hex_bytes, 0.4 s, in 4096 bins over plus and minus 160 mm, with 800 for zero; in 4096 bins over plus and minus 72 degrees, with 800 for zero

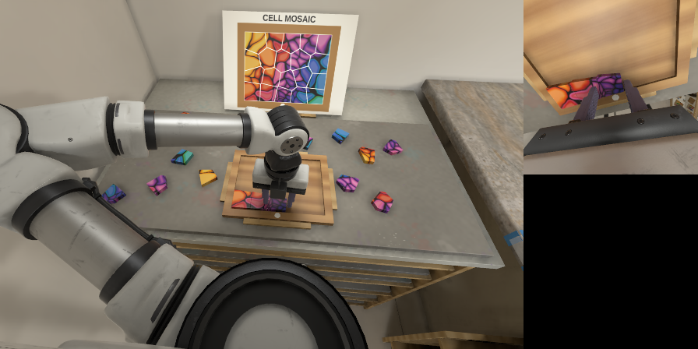R 39 492 292, 0 100 0, 99 0 -16, 47. Base. Head 5 53. Camera 547, 0 80 60, 100 0 0

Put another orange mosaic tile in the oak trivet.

95F9856AB7FE8036E462C800800800800800
